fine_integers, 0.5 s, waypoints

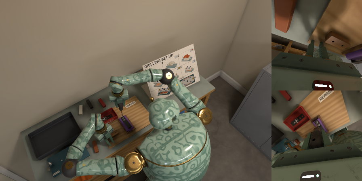R 459 109 196, -1 2 -100, -38 -92 -2, 33. L 359 267 24, -40 -10 -91, 24 -97 0, 18. Base. Camera -223 366 1269, 53 -29 -79, -55 -83 -6
45931,10869,19625,-30588,6091,216,3302,35854,26716,2400,30022,3642,-6452,1757,0,0,0

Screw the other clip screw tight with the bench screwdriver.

45807,10822,19364,-22740,21541,399,0,35879,26739,2156,30028,3646,-6450,1771,0,-3,0
